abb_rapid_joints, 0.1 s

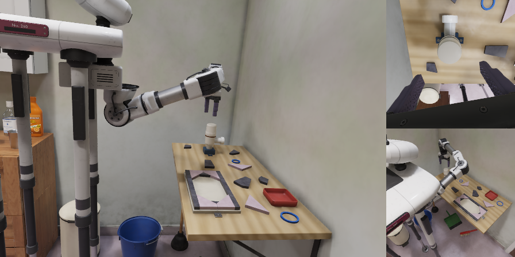R joints 22 113 -83 91 -67 96 65, 706 231 236, -1 -1 -100, 10 -99 0, 94. Torso joints 664. Base. Camera 233 -1011 463, 29 93 -24, 96 -27 9
MoveAbsJ [22.4,112.9,-83.4,90.5,-66.7,96.3,64.7], vmax, fine, tool0;
g_MoveTo 94.0;
Set_torso [664.2];
Set_base [0.0,0.0,0.0];

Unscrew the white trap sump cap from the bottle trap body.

MoveAbsJ [22.0,112.1,-84.9,90.1,-67.9,95.1,85.1], vmax, fine, tool0;
Set_base [-0.1,-0.1,0.0];
